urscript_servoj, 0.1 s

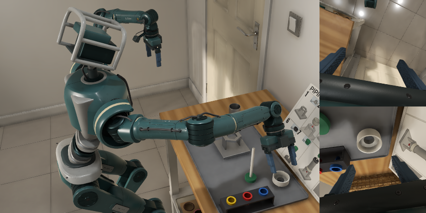R joints 111 50 -124 65 -101 88 -76, 542 -536 874, -2 -53 -85, 100 -3 -1, 78. L joints 135 51 -105 113 -57 98 -119, 362 206 1024, 0 0 -100, 0 100 0, 110. Torso joints 258. Base. Camera -156 -1205 1805, 28 77 -58, 91 -40 -8
servoj([1.9326, 0.8750, -2.1651, 1.1390, -1.7702, 1.5301, -1.3200]) # right
rq_move(74) # right
servoj([2.3536, 0.8831, -1.8337, 1.9705, -0.9871, 1.7116, -2.0782]) # left
rq_move(0) # left
set_torso([0.258])
set_base([0.000, 0.000, 0.0000])

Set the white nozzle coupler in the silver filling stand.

servoj([1.9233, 0.8746, -2.1656, 1.1421, -1.7716, 1.5230, -1.3114]) # right
